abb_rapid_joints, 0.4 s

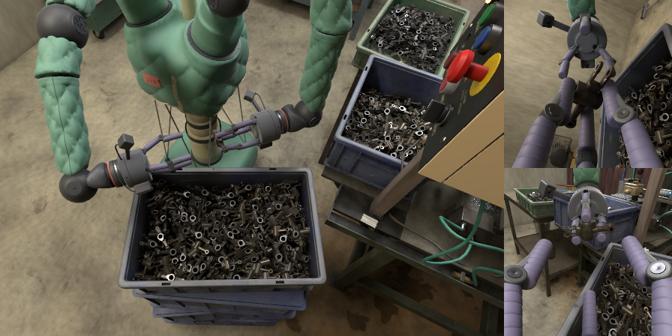R joints -22 80 14 42 59 100 16, 436 283 241, -77 64 0, 52 61 60, 72. L joints 68 7 47 101 70 85 -33, 364 344 238, 77 -64 0, -49 -58 -66, 29. Torso joints 253. Camera 730 590 871, -46 -20 -87, -46 89 4
T_ROB_R: MoveAbsJ [-21.9,80.3,14.0,41.9,59.2,100.1,16.3], vmax, fine, tool0;
T_ROB_R: g_MoveTo 71.6;
T_ROB_L: MoveAbsJ [67.5,7.4,46.6,101.1,70.5,84.9,-32.8], vmax, fine, tool0;
T_ROB_L: g_MoveTo 28.8;
Set_torso [253.1];

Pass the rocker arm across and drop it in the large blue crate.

T_ROB_R: MoveAbsJ [-21.9,79.6,14.4,42.6,59.2,99.9,16.0], vmax, fine, tool0;
T_ROB_L: MoveAbsJ [67.5,7.4,46.5,101.1,70.4,84.9,-32.7], vmax, fine, tool0;
T_ROB_L: g_MoveTo 0.1;
